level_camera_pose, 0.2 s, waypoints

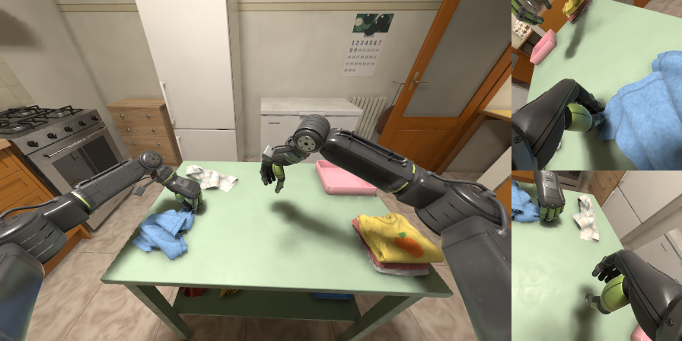R 52 352 411, 1 100 -7, -55 6 83, 35, tips 15 22 124, 21 72 125, 4 72 126, -12 72 122, -28 74 110. L -236 491 435, 0 100 0, -100 0 6, 0, tips 14 -40 125, 21 -53 126, 5 -51 127, -12 -48 122, -28 -49 109. Base. Camera 1307, 0 58 81, 100 0 0
R513588353501600493445506583035t500500500i500500500m500500500r500500500l500500500 L441623359500600500400500506000t500500500i500500500m500500500r500500500l500500500 B500500500

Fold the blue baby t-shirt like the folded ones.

L441621358500600500400500504000t506458476i497525488m500514492
